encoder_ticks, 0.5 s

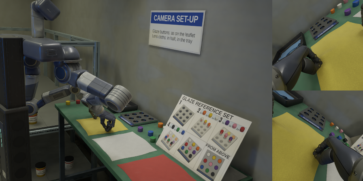R joints 71 72 -140 132 -2 -74 109, 333 -206 14, 6 7 -100, 96 -26 4, 0, tips 15 41 122, 23 45 124, 5 42 121, -10 40 61, -21 40 55. L joints -33 0 -7 113 -12 -75 25, 385 -11 13, 3 -9 -100, -96 26 -5, 0, tips 15 -41 122, 23 -44 124, 5 -42 121, -10 -40 60, -21 -40 54. Torso joints 607. Base. Camera -525 -1304 627, 67 69 -26, 73 -68 6
2854,2871,451,3554,2031,1204,3289,0,15,41,122,23,45,124,5,42,121,-10,40,61,-21,40,55,1674,2050,1974,3331,1906,1197,2329,0,15,-41,122,23,-44,124,5,-42,121,-10,-40,60,-21,-40,54,607,0,0,2048

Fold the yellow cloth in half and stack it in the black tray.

2849,2884,479,3567,2070,1202,3275,0,20,74,103,17,29,115,3,29,113,-10,41,58,-21,41,52,1678,2071,1977,3336,1917,1165,2319,0,20,-73,104,17,-30,116,3,-30,114,-10,-40,58,-21,-41,52,607,0,0,2048
